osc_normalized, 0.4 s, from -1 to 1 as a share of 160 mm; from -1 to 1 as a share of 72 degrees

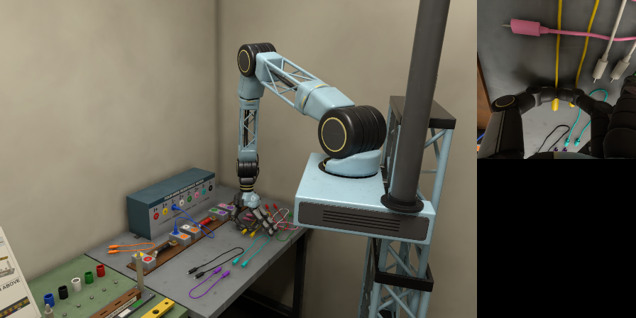R 446 -379 10, -6 15 -99, -99 12 8, 0, tips 0 -13 158, 30 122 160, 0 9 160, -30 122 159. Base. Camera 78 1042 832, 26 -91 -32, -96 -28 1

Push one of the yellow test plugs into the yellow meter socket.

[0.001, 0.000, 0.148, 0.000, 0.000, 0.000, 1.00, 0.000, 0.009, -0.004, 0.000, -0.019, 0.014, 0.000, -0.015, -0.005, 0.000, -0.033, 0.023, 0.000, 0.000, 0.000]
